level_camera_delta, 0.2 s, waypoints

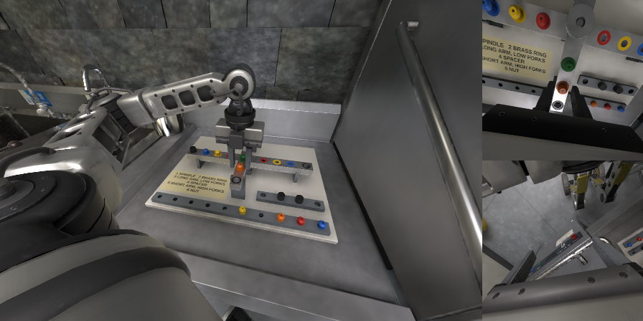R 324 118 -136, 0 100 0, -77 0 64, 110. L -3 283 347, 0 100 0, 98 0 -21, 32. Base. Head 40 38. Camera 413, 0 62 79, 100 0 0

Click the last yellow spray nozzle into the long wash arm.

R500500500 L501479490500500500503 B500500500 E499500
